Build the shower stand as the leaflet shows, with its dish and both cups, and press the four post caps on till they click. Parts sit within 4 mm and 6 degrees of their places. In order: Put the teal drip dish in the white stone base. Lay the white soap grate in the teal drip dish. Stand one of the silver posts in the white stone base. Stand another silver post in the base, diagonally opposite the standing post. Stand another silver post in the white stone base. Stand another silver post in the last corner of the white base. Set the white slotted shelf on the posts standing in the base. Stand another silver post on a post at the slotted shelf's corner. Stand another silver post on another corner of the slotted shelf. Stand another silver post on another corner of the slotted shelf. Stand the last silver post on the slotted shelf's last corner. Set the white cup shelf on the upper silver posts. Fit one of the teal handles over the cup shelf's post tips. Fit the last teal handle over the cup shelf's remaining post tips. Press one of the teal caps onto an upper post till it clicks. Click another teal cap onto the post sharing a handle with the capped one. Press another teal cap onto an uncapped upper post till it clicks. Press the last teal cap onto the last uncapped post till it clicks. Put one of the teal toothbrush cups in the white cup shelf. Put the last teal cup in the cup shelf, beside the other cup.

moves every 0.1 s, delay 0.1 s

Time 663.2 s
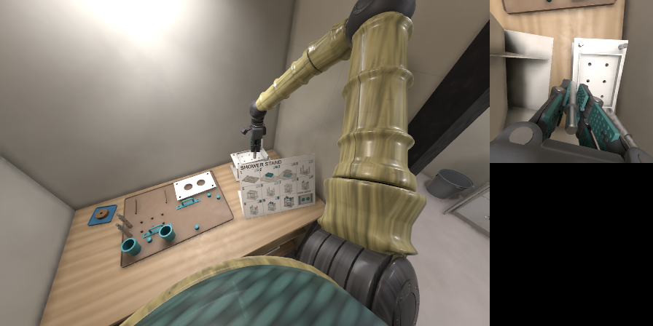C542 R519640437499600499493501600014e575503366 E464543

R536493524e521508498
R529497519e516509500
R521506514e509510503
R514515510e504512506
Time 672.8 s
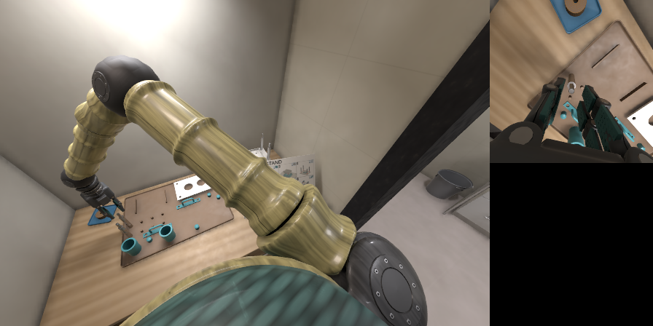C542 R350663347500600500556500583033e442527335 E464543

R499516500e498514507
R499524500e498522512
R500529501e496524509
R501532500e494524504
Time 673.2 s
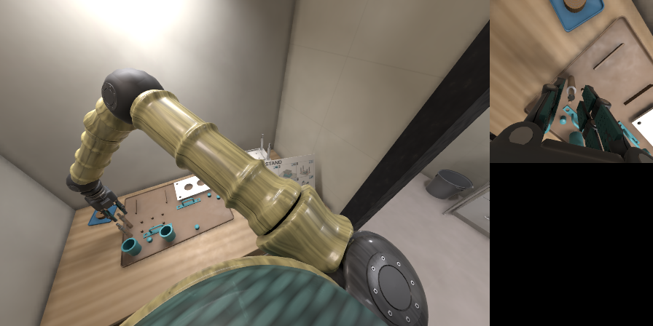C542 R350673347500600500556500583033e441536338 E464543

R500531499501500500500e493523501
R500525499
R500519500
R500509501
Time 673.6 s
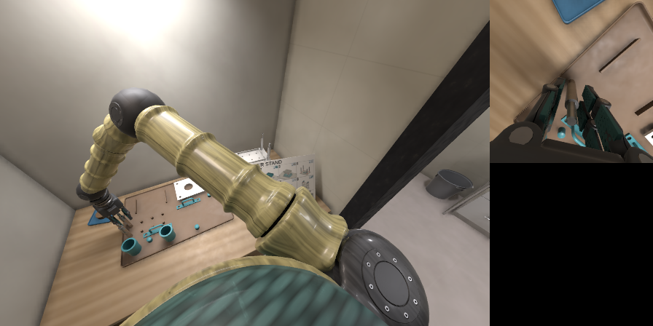C542 R350684347501600500556499583033e438544338 E464543

hold
hold
R500500499500500500467
hold
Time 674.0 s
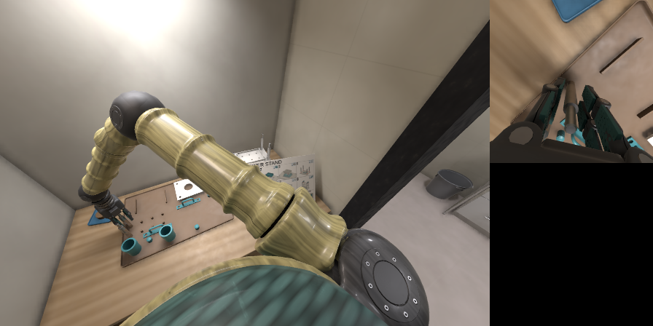C542 R350685347500600500556499583030e438544338 E464543

R500500500
hold
hold
hold
R500490500
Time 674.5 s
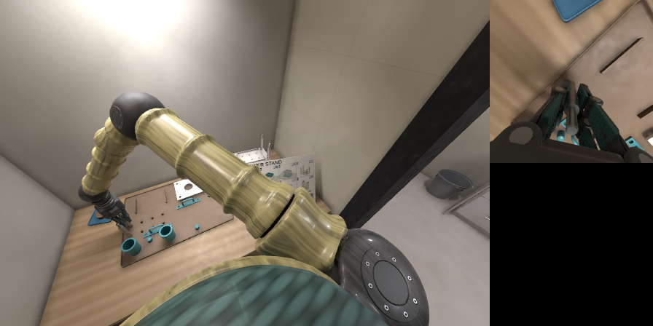C542 R350685347501600500556499583014e438544338 E464543

R501479501
R507465505
R516459512
R530464526
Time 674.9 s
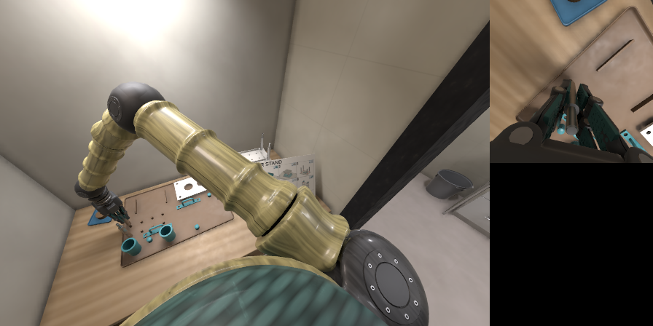C542 R352674348500600501556499583014e443533339 E464543

R544477537499501500500e536472528
R550485543e540477532
R552487545500501499500e540479529
R550486543500501499500
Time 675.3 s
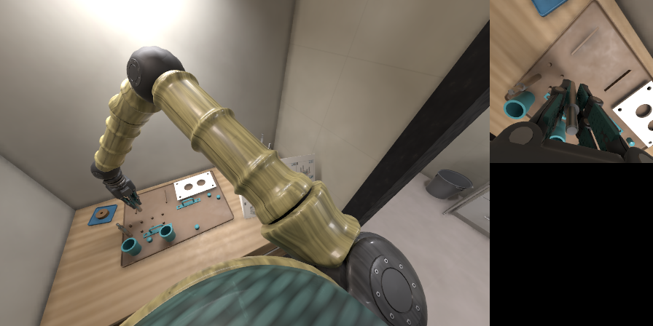C542 R370665364500600500557500582014e459522350 E464543

R550487542500502499500
R551487543500502499500
R551487543e544487523
R550487543500502500500e546489523
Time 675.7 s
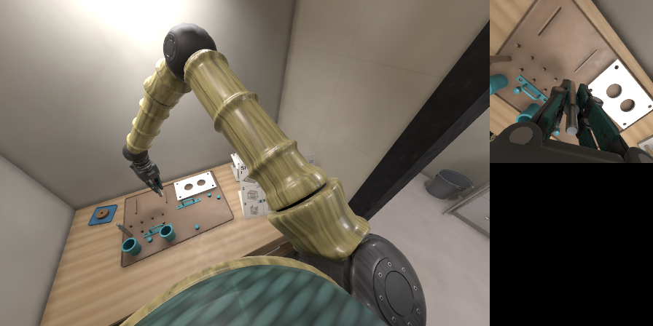C542 R392659383500600500559499581014e477515361 E464543

R550487542e545490521
R550487542500502499500e543491518
R550487542500502499500e543493516
R550488542500502499500e544495515
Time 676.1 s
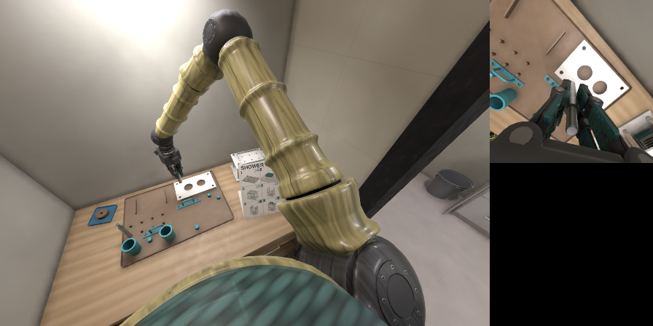C542 R414653402500600500561500579014e497511369 E464543

R550487543500502500500
R549487542
R550487543500502499500
R549487543e541502510
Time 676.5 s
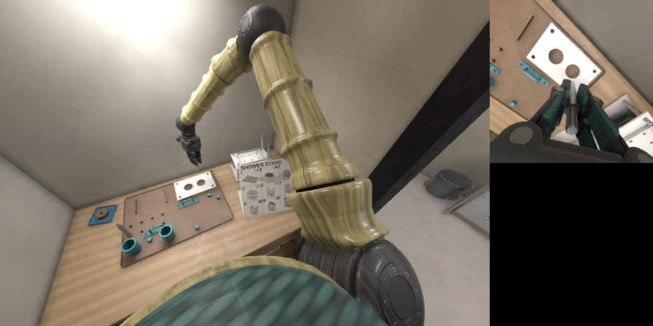C542 R436648420500600500563500577014e516510374 E464543

R549487543501501500500e542503509
R549487542501501500500e540504508
R549487542500502499500e537506507
R545488538
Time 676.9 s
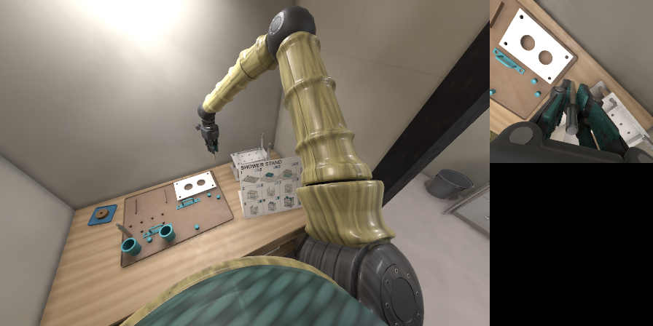C542 R458642439500600500565500576014e534512378 E464543

R540490535
R533492529501501500500
R527497523
R519505516
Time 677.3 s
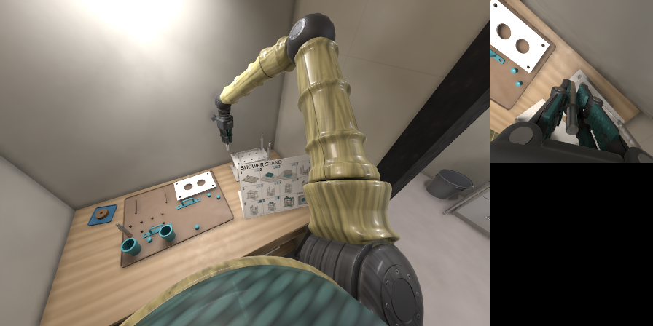C542 R475638453500600500566500575014e544515379 E464543

R513514511e506513507
R506519506e502514507
R502518502
R501511500
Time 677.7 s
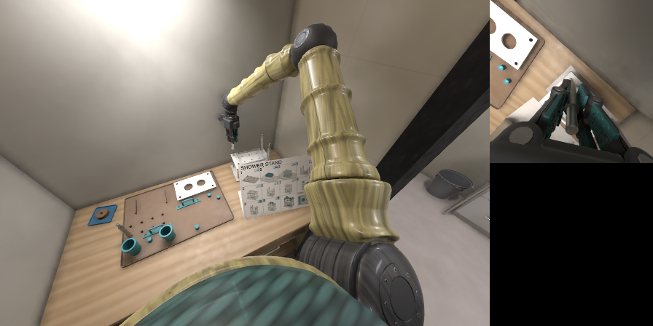C542 R480644458500600500566500575014e545520382 E464543

hold
hold
hold
hold
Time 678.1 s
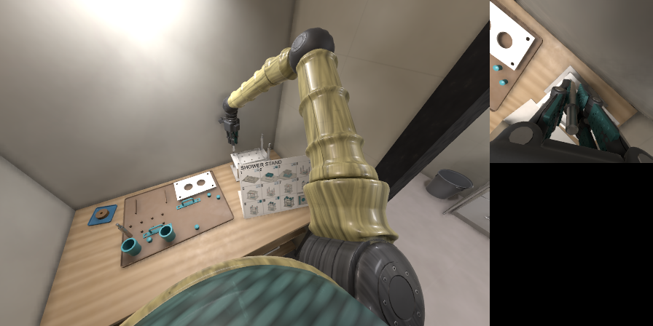C542 R480646458500600500566500575014e545520382 E464543

R499499499
R498499498
hold
hold
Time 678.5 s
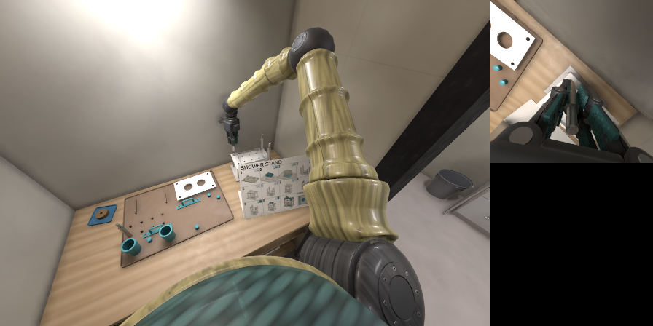C542 R480646458500600500566500575014e545520382 E464543

hold
hold
R501501499
R501503498
R501505497
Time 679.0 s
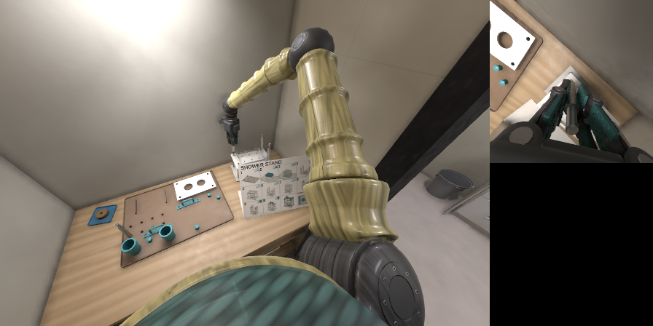C542 R480647457500600500566500575014e545520382 E464543

R501505497
R500505498
R499504499
R499505499
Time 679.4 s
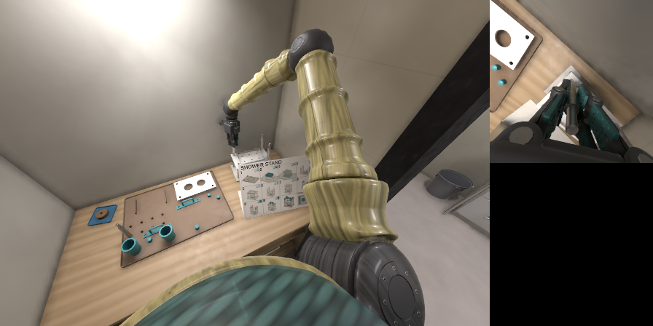C542 R480649457500600500566500575014e545521383 E464543

R500505499
R500505500
R500504500
R499504499
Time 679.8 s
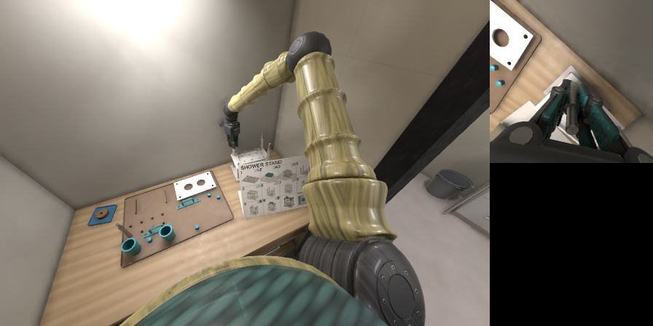C542 R480652457500600500566500575014e544523383 E464543

R499505499
R500505499
R500505499
R500505499
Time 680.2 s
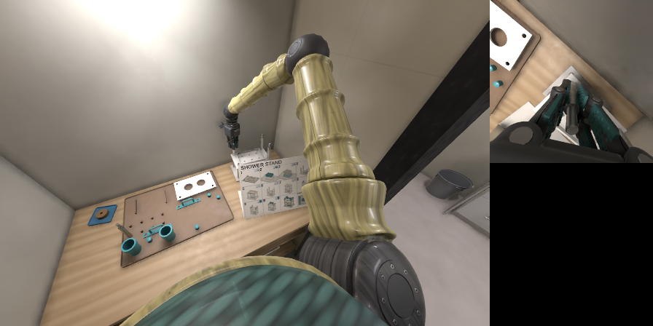C542 R480654457500600500566500575014e543524384 E464543

R500505500
R500505500
R499505499
R500507499
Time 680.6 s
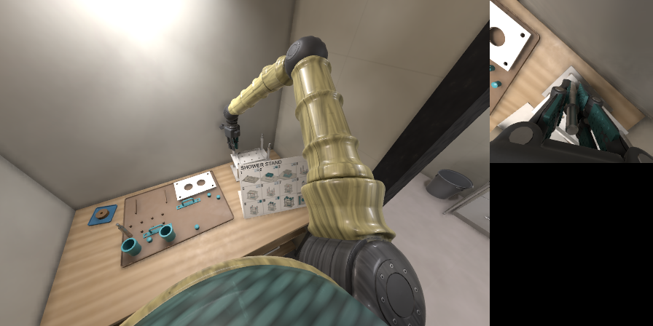C542 R480656457500600500566499575014e543525385 E464543

R500510500
R500501501500500500500
R500501500
hold
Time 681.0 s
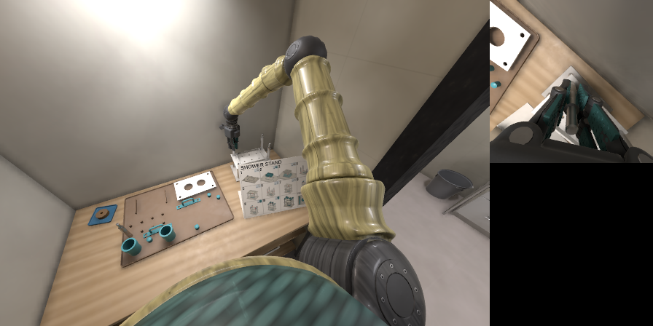C542 R480656457500600501566499575014e542524384 E464543

hold
hold
hold
R500500500
hold
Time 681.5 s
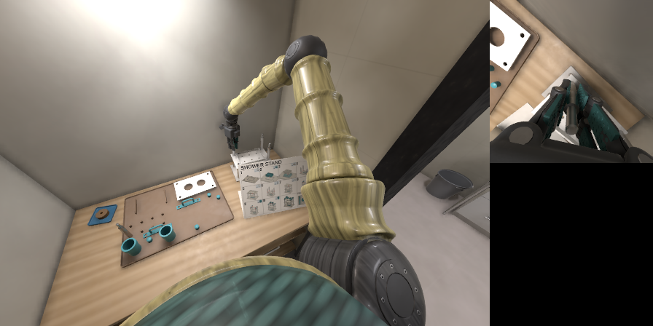C542 R480656457500600501566499575014e542524384 E464543

hold
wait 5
R500499500500500500519
hold
R499500499
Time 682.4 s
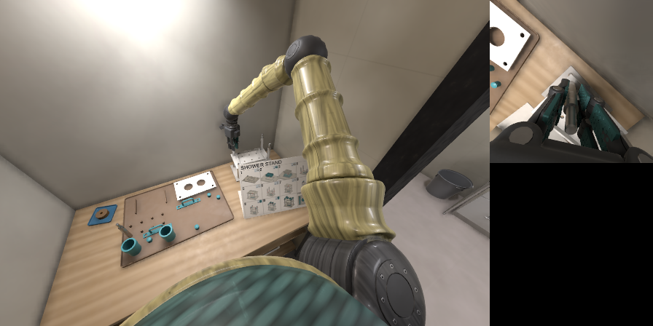C542 R480656457500600500566499575034e543524384 E464543

R499500499
hold
R500494499
R500485499
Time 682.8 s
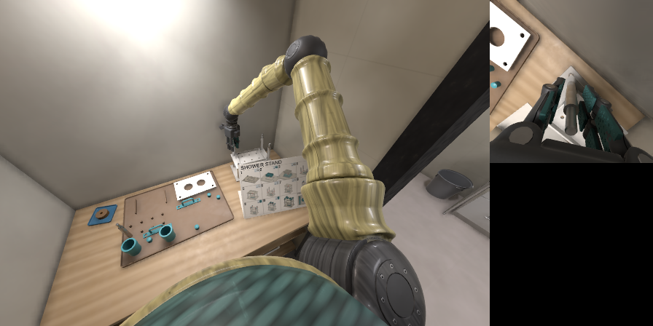C542 R480655457500600501566499575033e543524384 E464543

R498471498
R495457494
R485451484e503471486
R472456472
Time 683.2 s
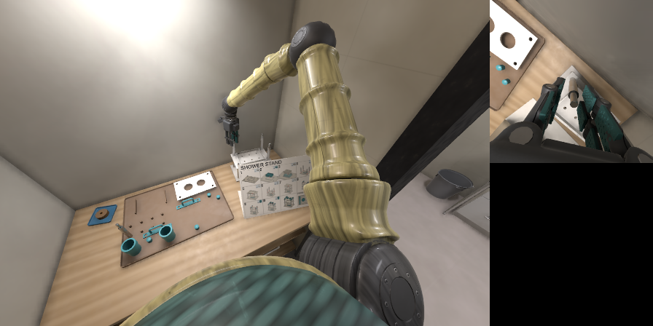C542 R478639454500600501566499575033e545514379 E464543

R461472462
R455490456
R453504453e469487491
R452508453e467492492
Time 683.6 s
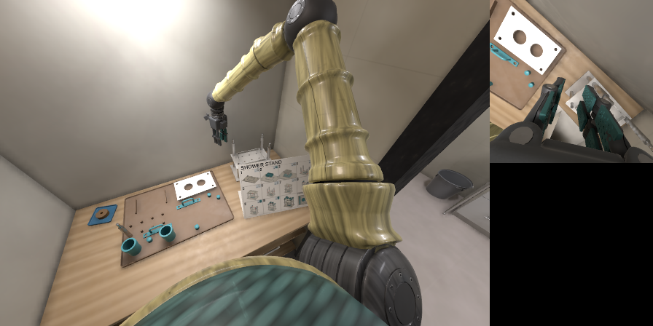C542 R460633436501600501566499575033e534504373 E464543

R453509452
R454509453
R452509452
R452509452e461497489
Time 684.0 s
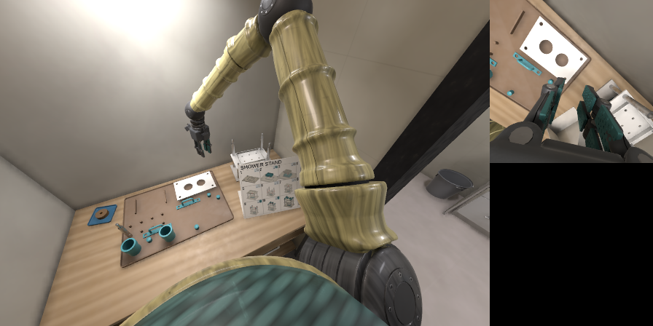C542 R439637416501600501566499575033e516500368 E464543

R453509453
R454509453
R453509454
R452509453
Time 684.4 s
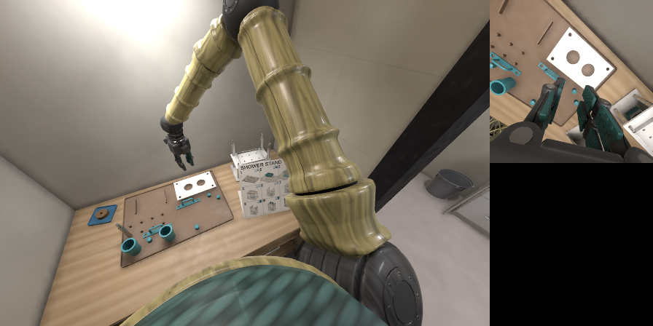C542 R418641395501600501566499575033e497499361 E464543

R453509453e460505483
R454508454
R454509454
R454509454
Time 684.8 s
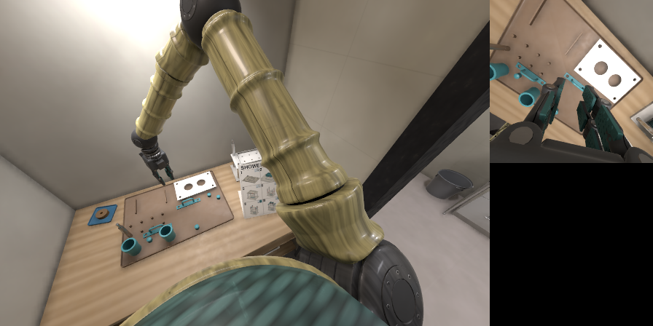C542 R398646375501600501566499575033e478501352 E464543

R453509453
R453509453e462512477
R453509454
R454509455
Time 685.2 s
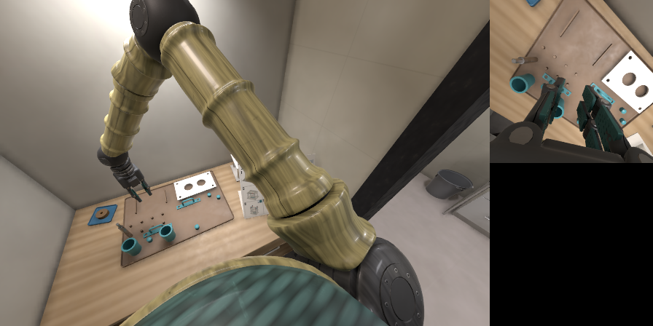C542 R378650355501600501566499575033e461506341 E464543

R454510454
R457510457
R466515466e474521485
R479521479e485525502
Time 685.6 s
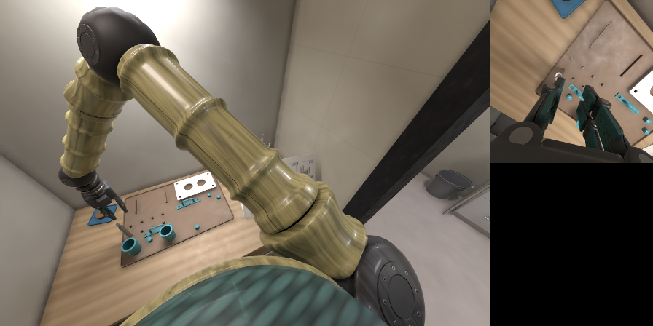C542 R359655337501600501566499575033e446514331 E464543

R490524491e492524509
R497522497e494518506
R500515499e496511503
Re499504501
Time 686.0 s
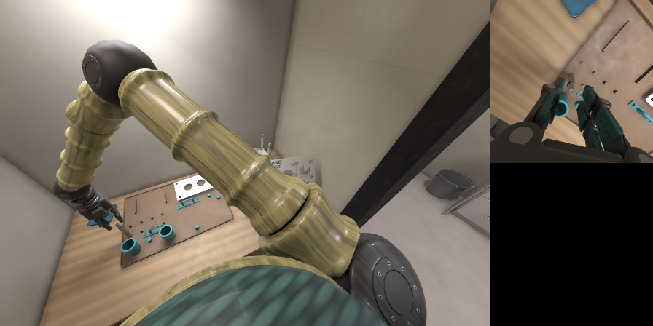C542 R356664334501600501566499575033e443522333 E464543

hold
hold
hold
hold
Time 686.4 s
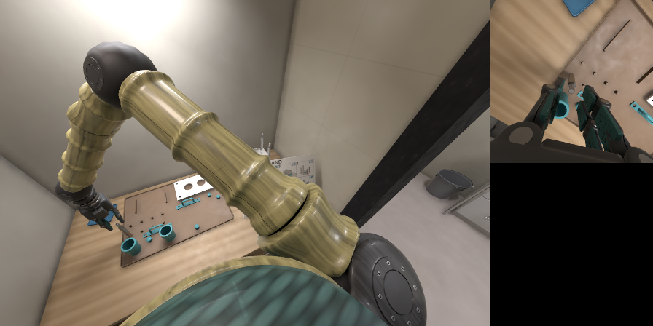C542 R357664334500600501566499575033e443522333 E464543

R499507501499500500500
R499515501
R499523501e496521510
R499528500e496525512
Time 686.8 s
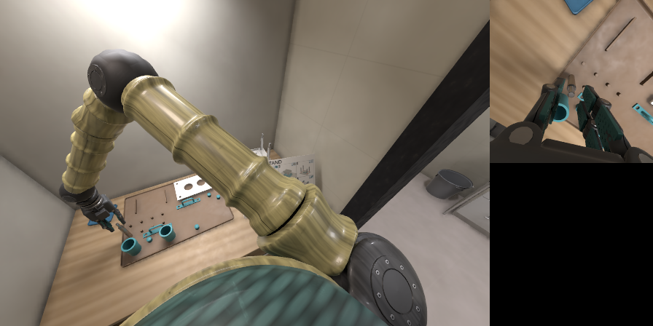C542 R356670335501600500566500575033e442527335 E464543

R500531500e494525507
R501530500e492521501
R501524499e494517501
R500517500e498515505
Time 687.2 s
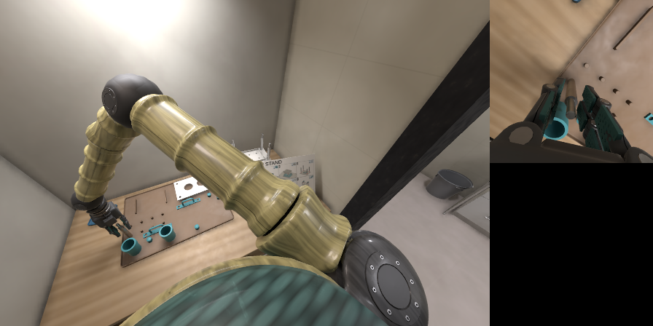C542 R356682335501600500566500575033e440537337 E464543

R500509500e500510505
hold
hold
R500500499500500500466
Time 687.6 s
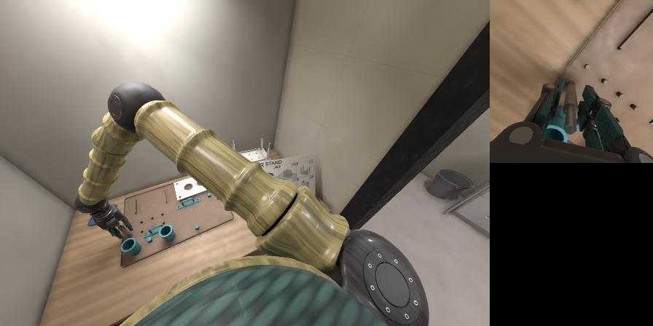C542 R356685335500600500566500575033e440539338 E464543

hold
hold
hold
hold
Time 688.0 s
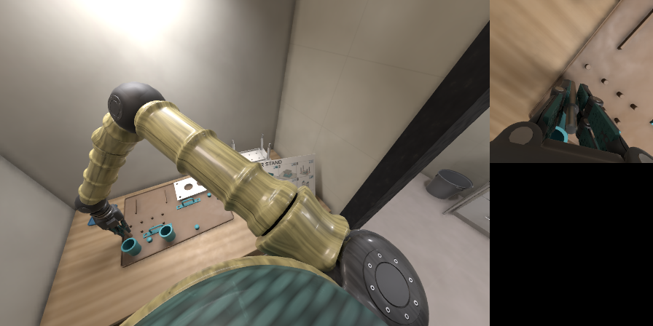C542 R356685335501600500566500575014e440540339 E464543

hold
R500490500
R502478501
R509464506
R519456514e524464511
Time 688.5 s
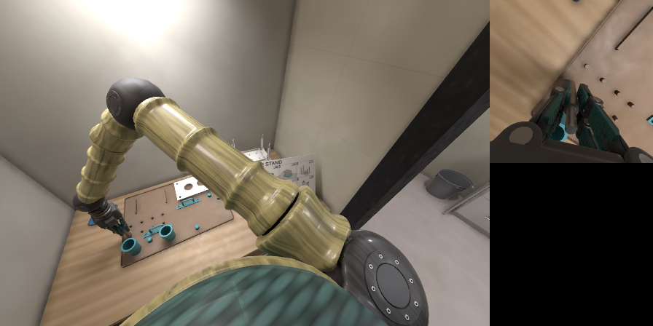C542 R357679335500600500566500575014e443532339 E464543

R535464526e534464520
R549477537e540470527
R555485541e543475529
R556486541e544478528
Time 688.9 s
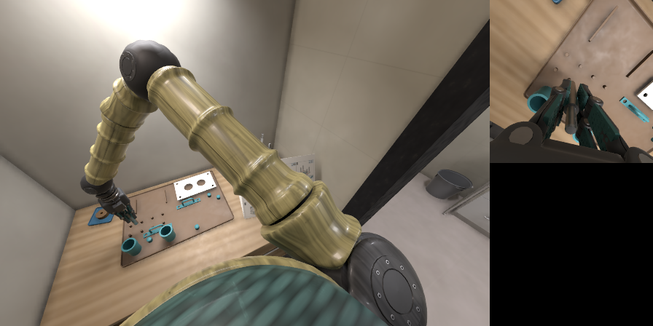C542 R373665347500600500566500575014e459518348 E464543

R555486540e545479526
R556486541e546481524
R556486541e548483523
R556486542e550485522
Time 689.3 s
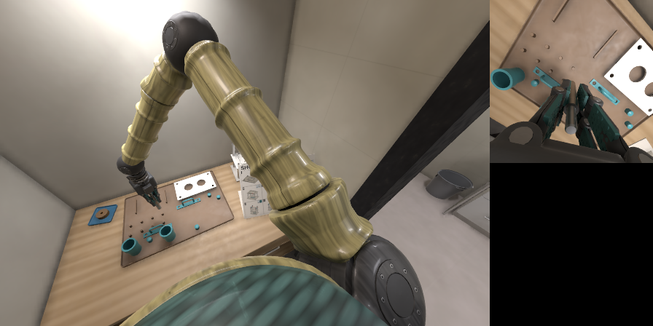C542 R397659365500600500566500575014e479510359 E464543

R555486541e551487520
R555486541e552489518
R555486540e552491516
R555487540e554492515
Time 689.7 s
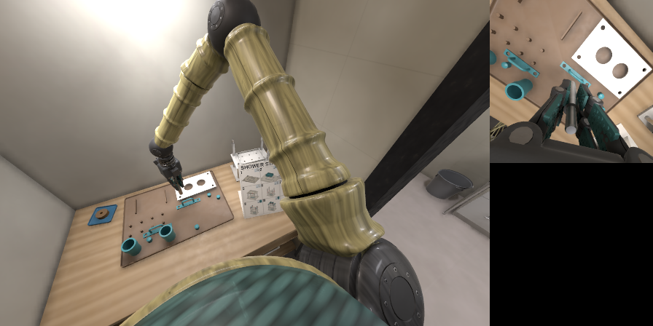C542 R421653383500600500566500575014e503504367 E464543

R554487541e554494513
R554487541e554496511
R554486540e554498509
R555486540e553499506
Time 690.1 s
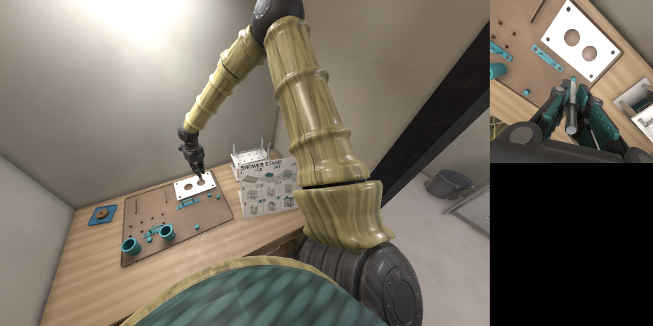C542 R445647400500600500566500575014e527503372 E464543

R555486541e553501504
R553487540e551503503
R550487538e546504502
R546489535e540505500
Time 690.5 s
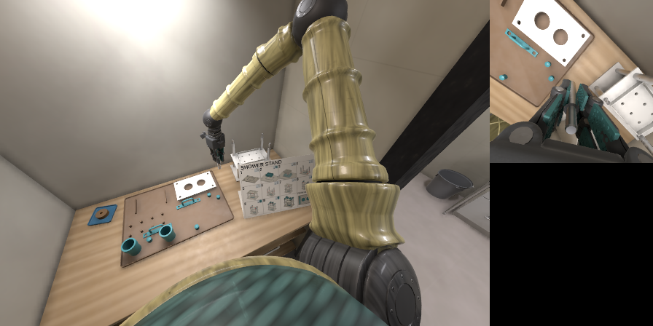C542 R469641418500600499566500575014e550504373 E464543

R539491530e532505499
R531495524e524506500
R522504517e513507503
R515513512e505510505
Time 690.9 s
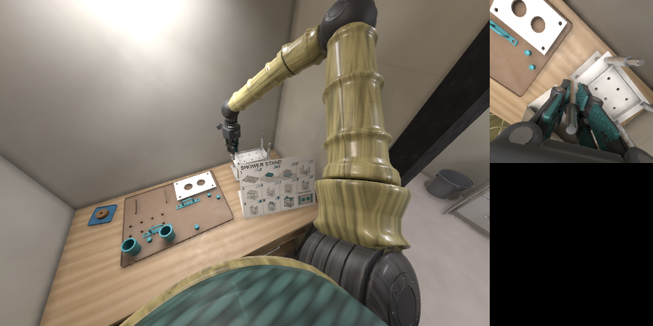C542 R485639430500600499566500575014e561507373 E464543

R508519507e499510506
R503519502e496509506
R500511499e496505504
Re499502501
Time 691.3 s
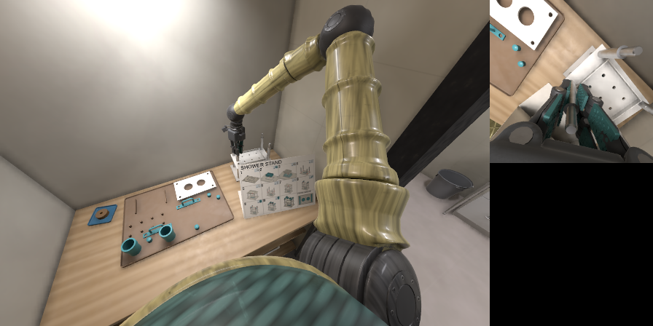C542 R488646432501600499566500575014e560511375 E464543

hold
hold
hold
R501502499
